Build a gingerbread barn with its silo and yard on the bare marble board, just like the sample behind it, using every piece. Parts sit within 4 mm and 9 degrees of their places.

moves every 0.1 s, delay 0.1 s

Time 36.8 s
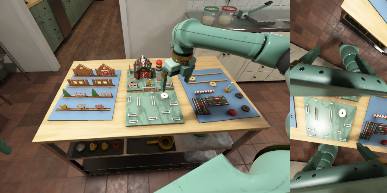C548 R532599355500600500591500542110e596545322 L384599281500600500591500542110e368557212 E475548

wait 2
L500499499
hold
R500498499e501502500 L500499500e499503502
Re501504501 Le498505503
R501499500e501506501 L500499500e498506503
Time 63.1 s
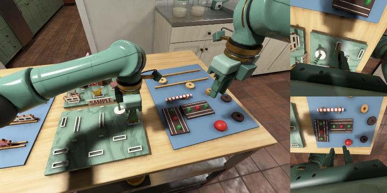C546 R555572323500600500589500545026e618532291 L488594322500600500520500402006e423548292 E489546

hold
hold
L500501500
L500503500
L500504501
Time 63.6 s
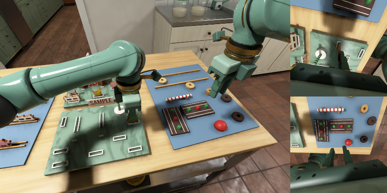C546 R555572323500600500589500545026e618532291 L488595322500600500520500402006e423549292 E489546

L500504500
L500504500
hold
L499501501
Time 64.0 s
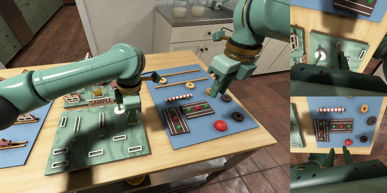C546 R555572323500600500589500545026e618532291 L488596322500600500520500402006e423550292 E489546

L499502502
L499502503
L499504502
L499506500
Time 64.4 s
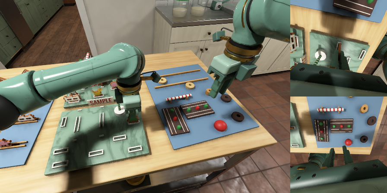C546 R555572323500600500589500545026e618532291 L488596323500600499520499402006e423550292 E489546

R500499500 L499505499
L500504498
hold
hold
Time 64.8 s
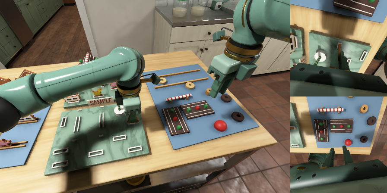C546 R555572323500600500589500545026e618532291 L488598323500600500520500402006e423552292 E489546

hold
L500500500500500500500
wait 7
R506503504 L500500500500500500517
R513506510 L500498500
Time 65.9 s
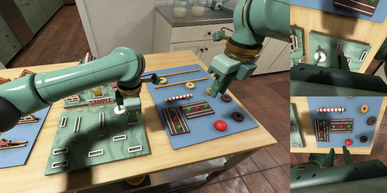C546 R555572323500600500589500545026e618532291 L488598323500600500520500402006e423551292 E489546

R521511517500499500500 L500491499
R528516523500499500534 L500482499
R533520527500499500500 L499468499
R537523530501498500500 L499457499
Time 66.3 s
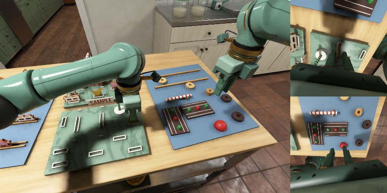C546 R563577331500600500589500546026e620535288 L488595323500600500520500402023e423548292 E489546

R539525532 L500454500
R539527532501499500500 L500458500
R536528530501499500500 L500470500
R533529527501498499500 L500480500
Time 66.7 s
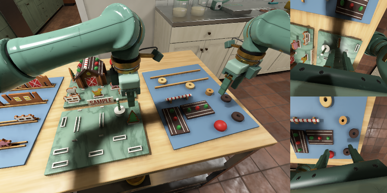C546 R580588344500600499588501547060e622541286 L488576323500600501520501402023e423534293 E489546

R526528522 L500490499
R519525516
R511520509
R505514504
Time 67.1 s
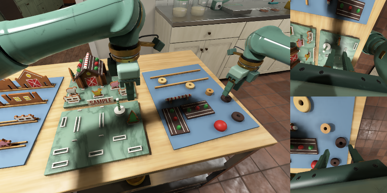C546 R591600353500600499587500549060e620545287 L488571323500600500520500402023e423530292 E489546

R501507501
R500502500
hold
hold
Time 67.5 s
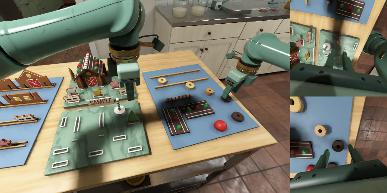C546 R593605355500600500587500549060e620547288 L488571323500600500520500402023e423530292 E489546

hold
hold
R499499500
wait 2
L501499499
hold
R500501499500500500497
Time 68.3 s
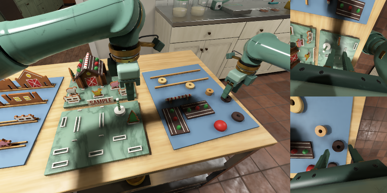C546 R593605355500600500587500549060e620547288 L488571323500600500520500402023e424529292 E489546

R499508499
R499515499499500500497
R499516500
R499514500
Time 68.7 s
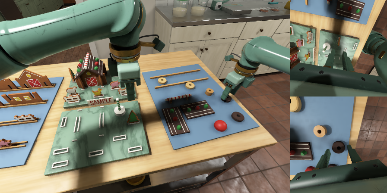C546 R592609355500600499587500549054e619549288 L488571323500600500520500402023e424529292 E489546

R499508500
hold
hold
R500499499500500500497
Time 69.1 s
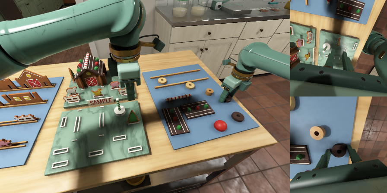C546 R592612355500600499587500549054e619549288 L488571323500600500520500402023e424529292 E489546

R500500499500500500496
hold
R500499500500500500497
hold
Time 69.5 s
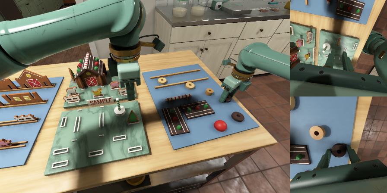C546 R592612355500600499587500549047e619550288 L488571323500600500520500402023e424529292 E489546

R500499499500500500497
hold
R500500499500500500497
hold
hold
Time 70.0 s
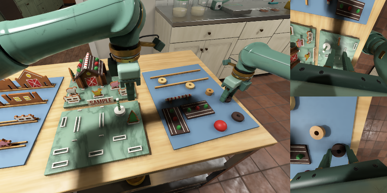C546 R592612355500600499587500549043e619549288 L488571323500600500520500402023e424529292 E489546

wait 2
E508500
E532500
E564500
E592500
E603500
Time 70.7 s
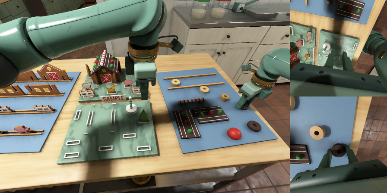C546 R611612338500600499594500534043e627549269 L503571323500600500504500400023e434530303 E498546

E592500
E563500
hold
hold
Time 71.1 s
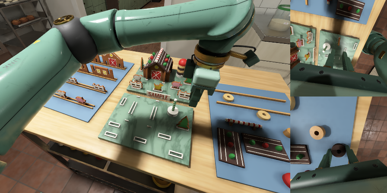C546 R642612291500600499600500498043e632549220 L536571316500600500468500405023e465530322 E519546

hold
hold
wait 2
R498491500 L492500502e493504503
R495481502 L482500503e483505506
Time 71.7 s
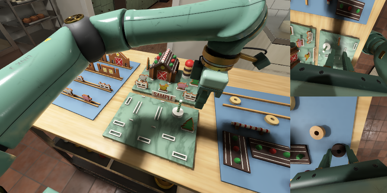C546 R643612287500600499600500496043e632549217 L538571315500600500465500406023e467530323 E520546

R483471507 L470499505
R470466511 L460498508
R459467515 L452499510
R452471519500501500500 L447500510
